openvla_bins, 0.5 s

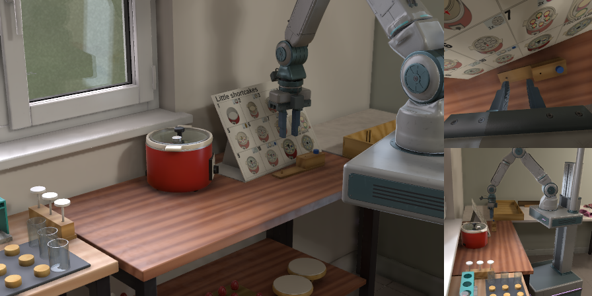R 186 -44 1921, -1 95 30, 87 -14 47, 30. Base. Camera 1343, -1 -95 -31

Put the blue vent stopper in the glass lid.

185 146 167 127 100 120 69 128 128 128
